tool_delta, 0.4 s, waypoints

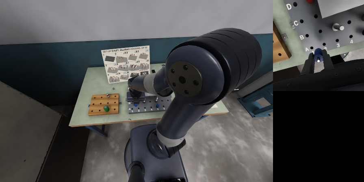R -4 583 299, -1 100 0, 100 1 8, 23. Base. Head -5 55. Camera 695, 0 82 57, 100 0 0

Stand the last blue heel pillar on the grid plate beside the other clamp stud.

R499568522499500500477 B500500500
